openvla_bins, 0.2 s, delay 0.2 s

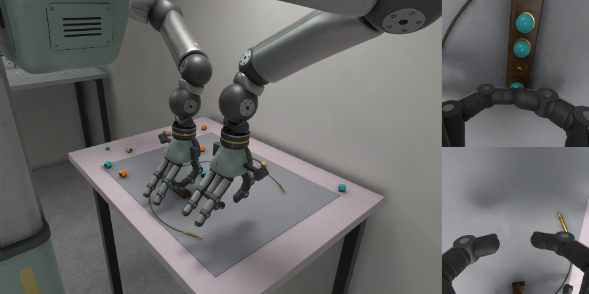R 18 129 713, -7 92 38, -74 21 -64, 29, tips 0 -25 129, 23 103 129, 0 22 131, -23 100 131. L -103 108 852, -8 92 38, 74 -21 64, 0, tips 0 7 125, 23 -92 138, 0 -5 128, -23 -91 138. Base. Camera 487, 2 -90 -43

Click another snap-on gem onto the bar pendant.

128 128 128 128 128 128 60 128 128 128 128 128 128 128 128 128 128 128 128 128 128 128 128 128 128 0 128 128 127 128 128 128 128 129 127 128 131 130 128 128 128
